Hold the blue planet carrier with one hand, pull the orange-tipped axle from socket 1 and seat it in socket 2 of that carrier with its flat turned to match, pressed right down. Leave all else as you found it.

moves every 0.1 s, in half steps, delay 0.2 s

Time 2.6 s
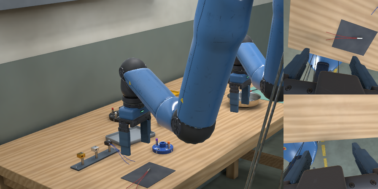C516 R589634659500600500555500583094e599591582 L494633572500600500555500583094e528587501

hold
B502497500
B506488500
B511476500
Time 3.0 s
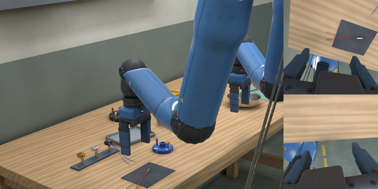C516 R589634660500600500555500583094e599591582 L494633572500600500555500583094e528587502

B516465500
B521457500
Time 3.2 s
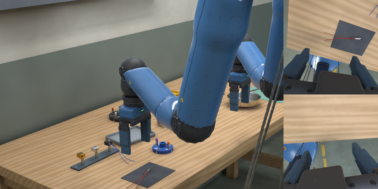C516 R589633662500600501555499583094e599591584 L494633575500600501555499583094e528587503

B525450500
B527445501
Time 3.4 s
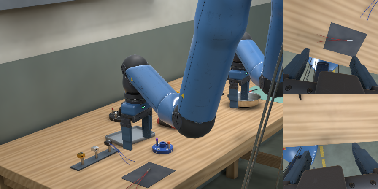C516 R590633671500600501555499583094e601591592 L496633584500600501555499583094e530587511

B527444501
B527445500
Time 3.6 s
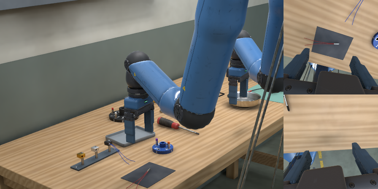C516 R592634689500600500555500583094e603591611 L498633602500600500555500583094e532587530

B525449500
R500498498 B522455501
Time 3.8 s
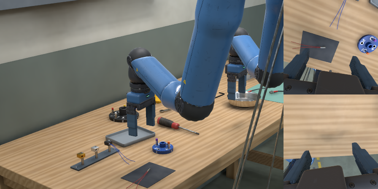C516 R594634702500600500555500583094e605591624 L500633615500600500555500583094e534587544

B518463500
B513473500
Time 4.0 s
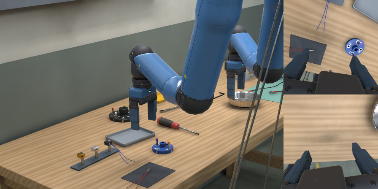C516 R595634714500600500555500584094e606591636 L501633626500600500555500583094e535587555

B507484500
hold
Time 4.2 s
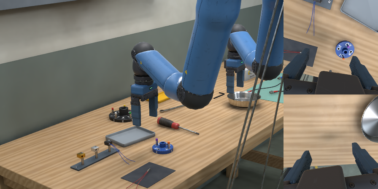C516 R597635722500600500555501584094e607591643 L502633634500600499555501583094e536587562

hold
hold
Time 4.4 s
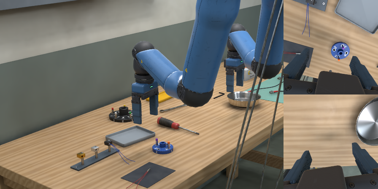C516 R597635723500600500555501584094e607591644 L502633636500600499555501583094e537587564

hold
hold
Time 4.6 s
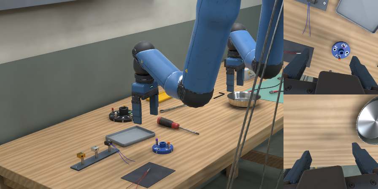C516 R597634721500600500555500584094e607591644 L502633634500600500555500583094e537587564

hold
hold
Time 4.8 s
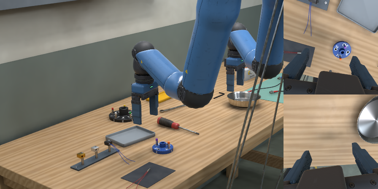C516 R597634721500600500555500584094e607591644 L502633634500600500555500583094e537587563

hold
hold
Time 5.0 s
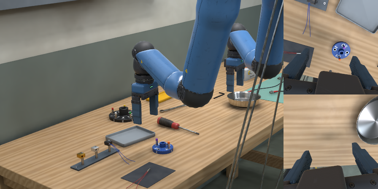C516 R597634722500600500555500584094e607591644 L502633635500600500555500583094e537587564

hold
R481500494502492502500 L504502499500506500496
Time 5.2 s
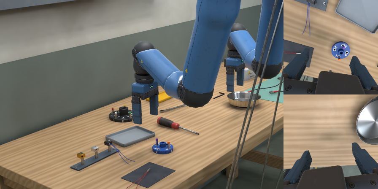C516 R597634722500600500555500584094e607591644 L502633635500600500555500583094e537587564

R458504487503484507500 L510504500502514502486
R422506472506470511500 L516508499504526503500
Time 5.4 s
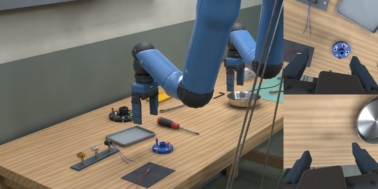C516 R595634721499600501553500585094e607591644 L503633634500600500557500582094e537587563

R392506457507456516500 L521510496503536505475
R382506449506450520500 L524510495503542505500
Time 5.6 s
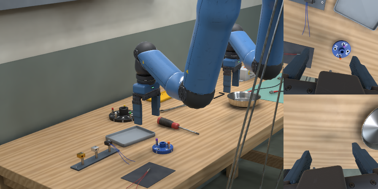C516 R590634720496600502548500588094e607591643 L504634634499600501561500579090e537587563

R385508445506450522500 L526512495505544503488
R389510444504450521500 L523512497505542503500
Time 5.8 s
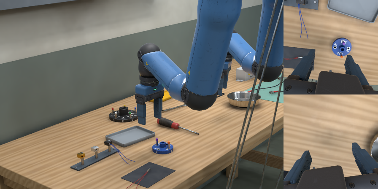C516 R577635715490599503531500595094e606592639 L506635634498600502573500569069e539588561

R395510444500450520500 L523514499505542503490
R404510443497450522500 L520512500505542503500
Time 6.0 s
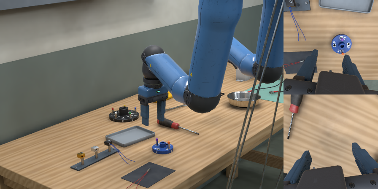C516 R565636709482598502512500599094e606592636 L509636634497600505583500556057e541589559

R408512440497450522500 L520512500506542501489
R415512437496450522500 L520512500506542501500
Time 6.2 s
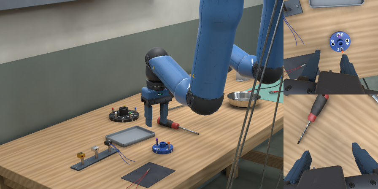C516 R551638701473596496488500599094e605592634 L512638633497600508593500538047e543590555

R421512437494448521500 L518512500506542501489
R428512436490448520500 L516512501506542501500
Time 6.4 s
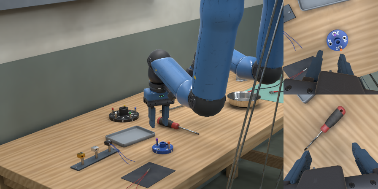C516 R542639694467594489470500595094e604592634 L514639634498599510597500522036e544591553

R434512433488450520500 L516512501506542499489
R443512431488450518500 L514512501506544499500
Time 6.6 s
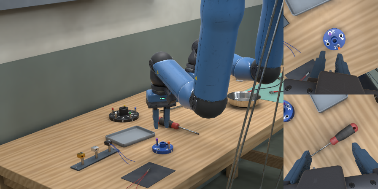C516 R534640687463591479452500588094e603592635 L516641634499599513600500506025e544591552

R449514430486450518500 L512510502506544499500
R455514429485450515500 L514510503506542499500
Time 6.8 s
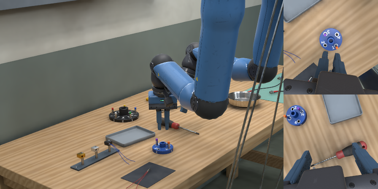C516 R527642679462587469436500577094e600592636 L518642634502599515599500489014e545591550

R462514429483450513500 L512512502506542499500
R470516426481450512500 L510512502507542497500
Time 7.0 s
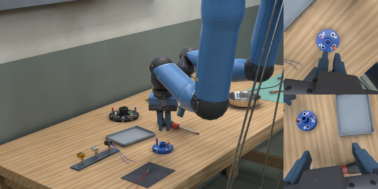C516 R524643674464584460426500567094e599591637 L519643634504599517597500477014e545591550

R478516428480450510500 L509510504505542497500
R484516427480450508500 L507510504505542497500
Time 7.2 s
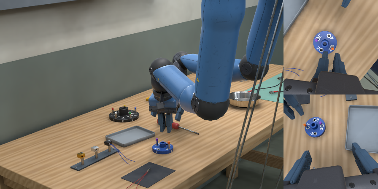C516 R520645666469580448414500552094e595590640 L520644634507598518592500462014e545592550

R490516429480450506500 L505510503505540497500
R495514434483456505500 L505510505505536497500
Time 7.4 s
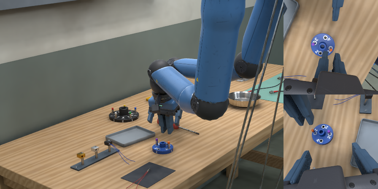C516 R517647658477574437406500534094e591589642 L521646635511598518585500447014e545591550

R499512445485464501500 L505508503503532496500
R503508466492476500500 L502504500503520496500
